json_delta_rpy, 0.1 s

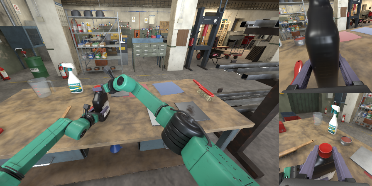R 703 149 222, 61 69 -37, 75 -66 0, 38. L 704 154 79, 93 -29 -21, -30 -96 0, 57. Camera 144 -11 513, 84 -12 -52, -14 -99 0

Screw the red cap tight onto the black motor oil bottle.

{"right": {"position": {"x": -0.4, "y": -0.5, "z": 0.0}, "rotation": {"roll": 0.1, "pitch": 0.0, "yaw": -2.0}, "grip": 0.35}, "left": {"grip": 0.58}}
